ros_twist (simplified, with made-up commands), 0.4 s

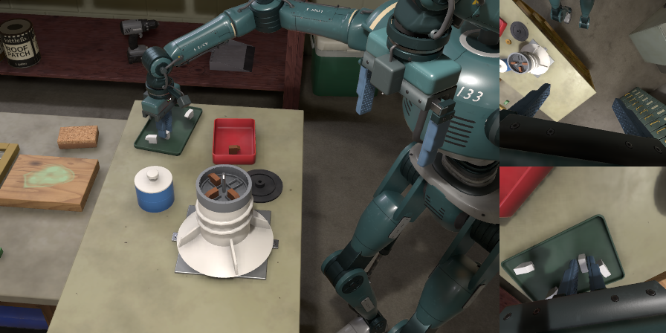R 500 -525 29, 0 1 -100, 84 54 1, 17. L 462 198 532, 0 0 -100, 0 100 0, 110. Base. Camera 924 592 1002, -38 -62 -68, -86 51 1

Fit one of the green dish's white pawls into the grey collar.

right_twist: {linear: {x: 0.000, y: 0.001, z: 0.000}, angular: {x: -0.01, y: 0.00, z: 0.00}}
right_gripper: {position: 0.000}
left_twist: {linear: {x: 0.000, y: 0.000, z: 0.000}, angular: {x: 0.00, y: 0.00, z: 0.00}}
left_gripper: {position: 0.110}
cmd_vel: {linear: {x: 0.000, y: 0.000}, angular: {z: 0.000}}
